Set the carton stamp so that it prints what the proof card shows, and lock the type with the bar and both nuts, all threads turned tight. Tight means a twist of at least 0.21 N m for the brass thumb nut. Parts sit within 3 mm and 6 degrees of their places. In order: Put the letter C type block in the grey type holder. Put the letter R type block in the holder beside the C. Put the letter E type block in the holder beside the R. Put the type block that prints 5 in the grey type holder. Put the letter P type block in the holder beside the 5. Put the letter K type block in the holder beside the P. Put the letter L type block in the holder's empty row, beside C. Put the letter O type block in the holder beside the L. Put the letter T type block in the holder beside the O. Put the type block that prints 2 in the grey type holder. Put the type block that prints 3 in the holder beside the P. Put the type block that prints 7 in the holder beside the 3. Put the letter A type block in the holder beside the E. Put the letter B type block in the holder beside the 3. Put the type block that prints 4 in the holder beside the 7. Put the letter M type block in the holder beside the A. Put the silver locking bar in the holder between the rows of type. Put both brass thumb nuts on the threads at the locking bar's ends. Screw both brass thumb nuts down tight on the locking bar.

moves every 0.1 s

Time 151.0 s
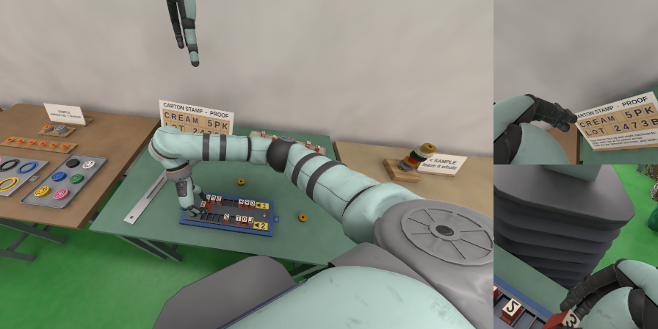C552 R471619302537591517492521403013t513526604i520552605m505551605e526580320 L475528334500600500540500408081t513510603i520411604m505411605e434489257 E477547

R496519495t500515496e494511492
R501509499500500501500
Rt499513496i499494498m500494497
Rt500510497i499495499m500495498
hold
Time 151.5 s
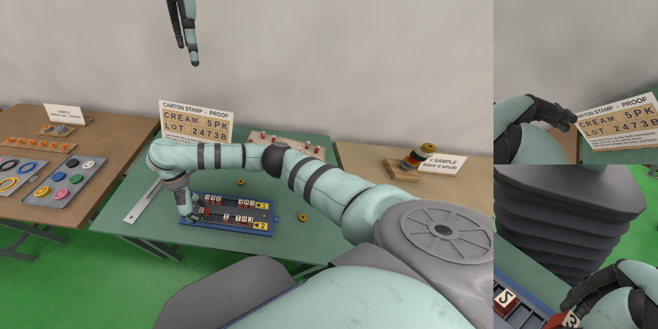C552 R470624300536591518495521402013t512526604i520552605m505551605e524583318 L475528334500600500540500408081t513510603i520411604m505411605e434489257 E477547

R500502499499497501500
R502509499496493501500
R504512499496493501500
R504511500498496500500
R503508500
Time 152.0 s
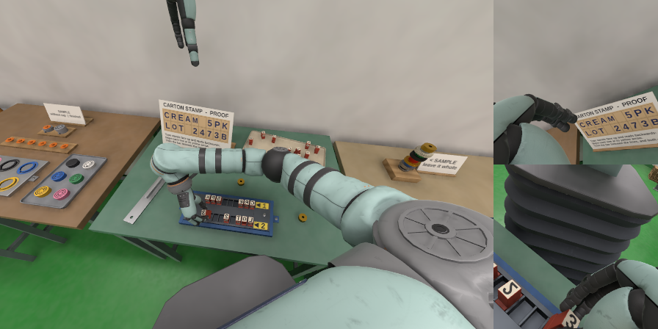C552 R471629300534593517503517401013t512525604i520552605m505551606e524586316 L475528334500600500540500408081t513510603i520411604m505411605e434489257 E477547

R501505500
R499503499
R498501498
R497499497e497498500
R497499497e497495502
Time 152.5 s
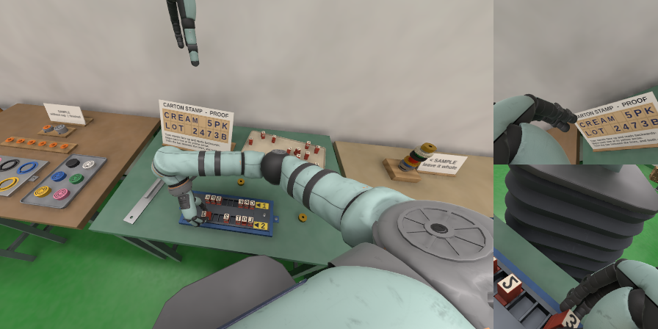C552 R470631300534593517503517401013t512525604i520552605m505551606e524587315 L475528334500600500540500408081t513510603i520411604m505411605e434489257 E477547

R500500498498501505500e506502502
R504500501495502512500
R507501502492503518500t500512496m500494497
R510502503491502520500t501513496i499494498m500493497
R510503503492501518500t501515495i499493497
